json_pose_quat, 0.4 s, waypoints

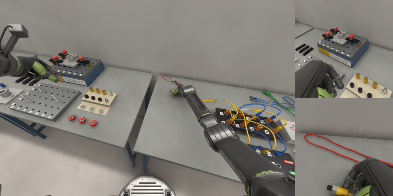R 709 -201 -3, 27 39 -88, 82 -57 0, 3, tips 18 33 106, 19 58 108, 6 44 65, -10 42 57, -22 41 52. L 468 362 338, 30 -36 -89, -76 -64 0, 11, tips 17 -28 106, 17 -65 108, 6 -43 74, -10 -40 66, -21 -39 59. Base. Head 0 48. Camera 102 2 620, 67 0 -75, 0 -100 0
{"right": {"position": [0.709, -0.201, -0.003], "rotation": [0.116, -0.858, -0.451, -0.218], "gripper": 0.003, "thumb": [0.018, 0.033, 0.106], "index": [0.019, 0.058, 0.108], "middle": [0.006, 0.044, 0.065], "ring": [-0.010, 0.042, 0.057], "little": [-0.022, 0.041, 0.052]}, "left": {"position": [0.468, 0.362, 0.338], "rotation": [0.102, 0.881, -0.409, 0.215], "gripper": 0.011, "thumb": [0.017, -0.028, 0.106], "index": [0.017, -0.065, 0.108], "middle": [0.006, -0.043, 0.074], "ring": [-0.010, -0.040, 0.066], "little": [-0.021, -0.039, 0.059]}, "base": [0.000, 0.000, 0.000], "head": [0.000, 0.839]}

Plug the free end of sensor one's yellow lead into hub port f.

{"right": {"position": [0.708, -0.204, 0.011], "rotation": [0.114, -0.858, -0.450, -0.218], "gripper": 0.001, "thumb": [0.018, 0.036, 0.104], "index": [0.019, 0.055, 0.107], "middle": [0.006, 0.044, 0.066], "ring": [-0.010, 0.041, 0.060], "little": [-0.022, 0.040, 0.054]}, "left": {"thumb": [0.018, -0.028, 0.106], "index": [0.017, -0.065, 0.107]}, "head": [-0.001, 0.837]}
